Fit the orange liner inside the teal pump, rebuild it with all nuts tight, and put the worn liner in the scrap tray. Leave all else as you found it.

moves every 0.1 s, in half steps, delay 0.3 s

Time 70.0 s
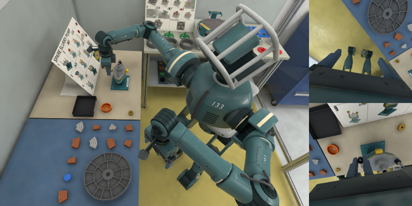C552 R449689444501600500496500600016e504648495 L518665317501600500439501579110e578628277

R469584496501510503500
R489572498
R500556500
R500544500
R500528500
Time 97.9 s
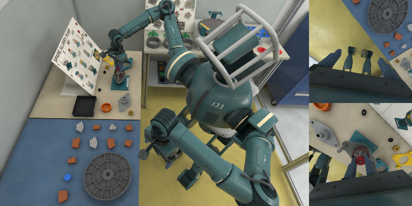C552 R462694460500600500417500556024e525619496 L518665317501600500439501579110e578628277

R497500501498382499500
R497498501498382499500
R497498501500382500500
R497498501499380502500e499524509
R496498499497382501500
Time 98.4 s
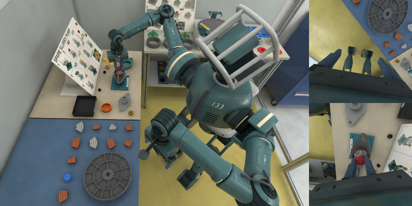C552 R463694461500600500412500452024e525626499 L518665317501600500439501579110e578628277

R496498499497384501500
R496498499499382502500
R497498498499380502500e498520506
R497498498497382501500
R497498498497382501500
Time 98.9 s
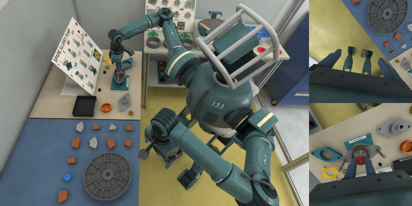C552 R463694461501600500502500400024e525631501 L518665317501600500439501579110e578628277

R497498498497382501500
R497498498497382501500e498518503
R497498498498382499500
R497498498498382499500
R497498498498382499500
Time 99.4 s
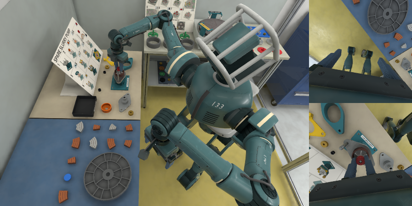C552 R463694461500600501591500458024e525635502 L518665317501600500439501579110e578628277

R498498496498382499500e496514502
R498498496498382499500
R498498496499382497500
R497498498499382497500
R497498498498380499500e493516500
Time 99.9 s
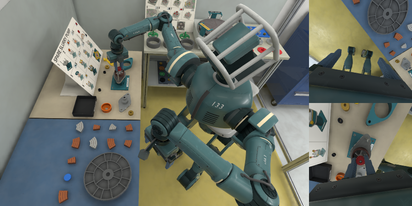C552 R463694461499600501578500563024e525639503 L518665317501600500439501579110e578628277

R498498499500390500500
R498498499500432500500
R498498499500476500500
hold
hold
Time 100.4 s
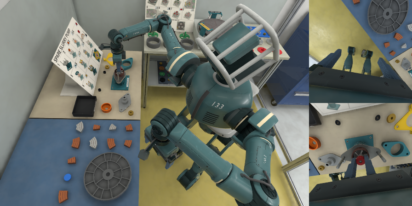C552 R463694461500600500481500598024e524641503 L518665317501600500439501579110e578628277

R498498499500500500510
R500498500500508500500
R502498501500550500500
R502500501500594500500
R500500500500614500500e503492499
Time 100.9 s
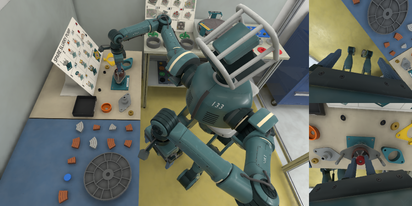C552 R462694461500600500470499595027e524642503 L518665317501600500439501579110e578628277

R500500500500618500500
R500500500500618500500
R500500500500618500500e503492499
R500500500502618501500
R500500500502618501500
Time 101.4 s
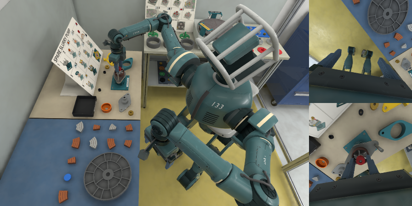C552 R463694461500600500547500588034e524639503 L518665317501600500439501579110e578628277

R500500500500618500500e503490499
R500500500500616500500
R500500500502616501500
R500500500502616501500
R500500500500618500500e504488498
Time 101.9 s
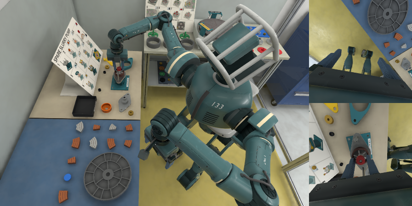C552 R463694461500600500600500497034e525637502 L518665317501600500439501579110e578628277

R500500500500620500500
R500500500502618501500
R500500500502618501500e502486497
R500500500500616500500
R500500500500616500500
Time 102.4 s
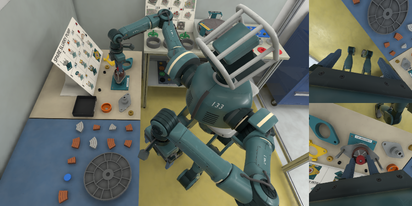C552 R462694461500600500543500410034e525633501 L518665317501600500439501579110e578628277

R502500501502618501500
R503500499502618501500e503480492
R500500500500618500500
R499500502500610500466
R500500500500568500500
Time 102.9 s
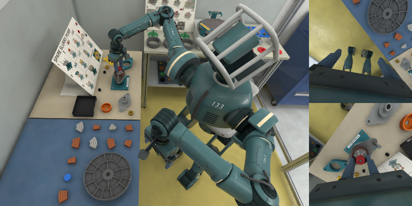C552 R463694461500600500439500420034e526627500 L518665317501600500439501579110e578628277

hold
hold
R500500500500492500500
R500500500500450500500e497520508
R500500500500404500500
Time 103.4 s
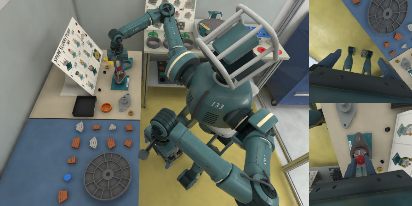C552 R462694461500600500401500483024e526623498 L518665317501600500439501579110e578628277

R501500498498384499500
R501500498498382499500
R501500498500380500500
R500500500500380500500e497524508
R502500501498380499500
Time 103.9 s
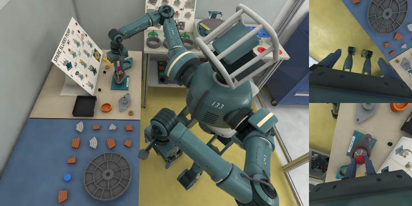C552 R462694461500600500428500431024e526627499 L518665317501600500439501579110e578628277

R502500501498380499500
R502500501500380500500
R502500501500378500500e499516504
R502498501500380500500
R501498503500380500500
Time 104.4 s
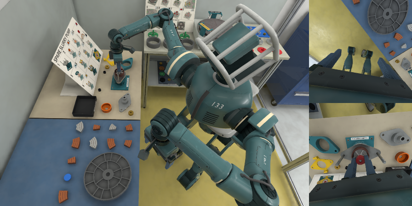C552 R462694461500600500530500405024e525632501 L518665317501600500439501579110e578628277

R501498503500380500500e498516503
R499498502500382500500
R499498502501380498500
R499498502501380498500
R499498502498380499500e496518502
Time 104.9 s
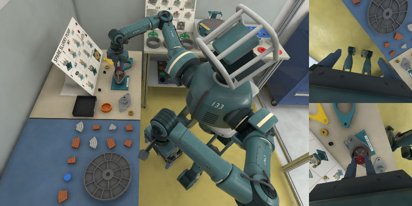C552 R463694461500600500599500486024e525636502 L518665317501600500439501579110e578628277

R499498502498380499500
R499498502500380500500
R497498501500382500500
R497498501500380500500
R497498501500386500500e501510503
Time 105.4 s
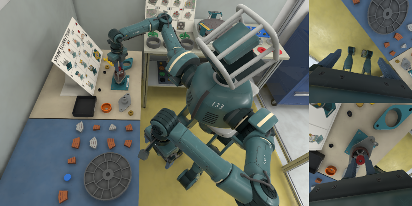C552 R463694461500600500555500584024e524640503 L518665317501600500439501579110e578628277

R497498501499430502500
R497498501499476502500
hold
hold
R497498501500500500510
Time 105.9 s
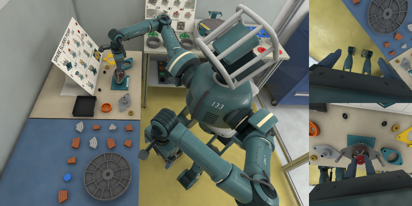C552 R463694461500600500462500593024e524642503 L518665317501600500439501579110e578628277

hold
hold
hold
R501500498499510502500
R501500498499550502500
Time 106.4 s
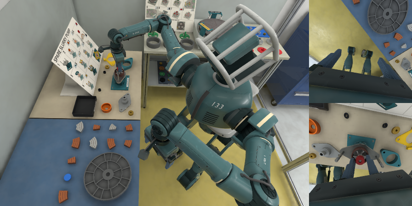C552 R462693461501600500460500592034e524642503 L518665317501600500439501579110e578628277

R500500500500594500500e498498499
R500500500500616500500
R500502500502620501500
R500500500502622501500
R500500500500620500500e499492497
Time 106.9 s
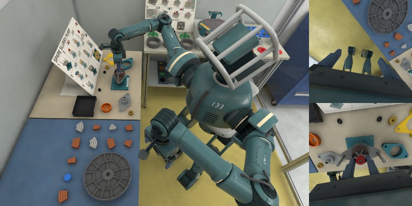C552 R463693461500600500495500600034e524641503 L518665317501600500439501579110e578628277

R500500500500620500500
R500500500500622500500
R500500500500620500500
R500500500500620500500e503492499
R500500500500622500500
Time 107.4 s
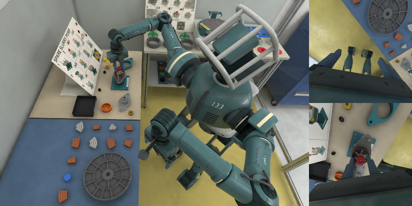C552 R462693461500600500588500548034e524638502 L518665317501600500439501579110e578628277

R500500500500620500500
R500500500502618501500
R500500500502620501500e504486498
R500500500500620500500
R502500501500620500500
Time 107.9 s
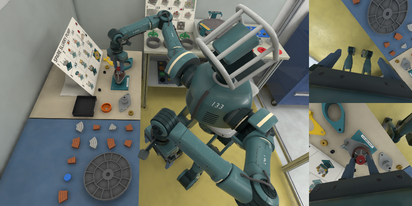C552 R462693461500600500581499441034e525635502 L518665317501600500439501579110e578628277

R502500501502620501500e502488497
R500500500502620501500
R500502500500620500500
R500500500500612500466
R500500500500570500500
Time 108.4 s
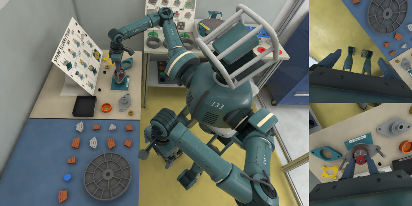C552 R463693461500600500482500402034e525631501 L518665317501600500439501579110e578628277

R500500500500526500500
hold
R500500500500492500500
R500500500500450500500
R500500500500404500500
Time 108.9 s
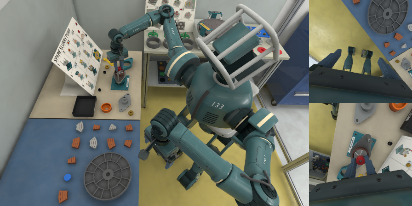C552 R463693461500600500419500442025e526627499 L518665317501600500439501579110e578628277

R500500500500384500500e497524508
R500500500500382500500
R500500500498380499500
R500498500498380499500
R500498500500380500500e498520506
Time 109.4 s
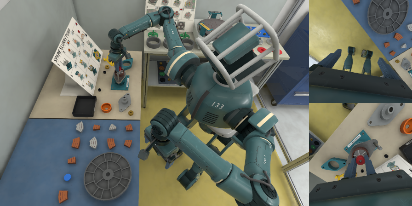C552 R463693461500600500465500406024e525630500 L518665317501600500439501579110e578628277

R500498500498378499500
R500498500498380499500
R500498500498382499500
R500498500498380499500e498518503
R500498500498380499500
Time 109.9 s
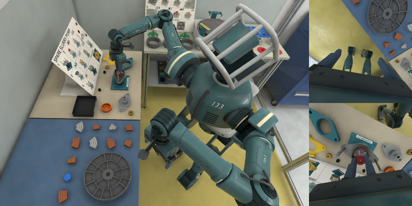C552 R463693461500600500569500428024e525634502 L517665317501600500439501579110e578628277

R500498500498380499500
R500498500500380500500
R500498500500378500500e496514502
R498498499500380500500
R498498499500382500500
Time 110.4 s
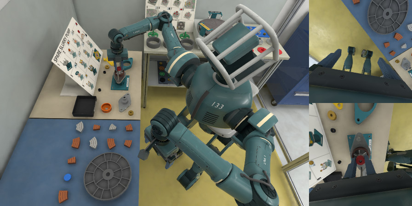C552 R463693461500600500595500530024e525638502 L518665317501600500439501579110e578628277

R500498500501380498500e499510502
R500498500500380500500
R498498499500386500500
R498498499501428498500
hold
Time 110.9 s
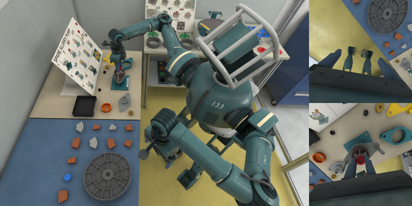C552 R463693461500600500514500599024e524640503 L518665317501600500439501579110e578628277

R498498499500496500500
hold
hold
R498498499500502500510
hold
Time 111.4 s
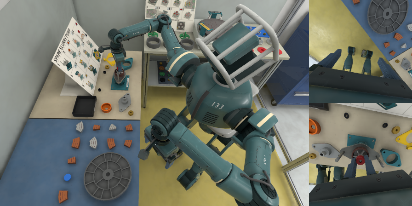C552 R463693461500600500460500592024e524641503 L518665317501600500439501579110e578628277

hold
hold
R502500501500508500500
R502500501500550500500e502502501
R500500500500594500500
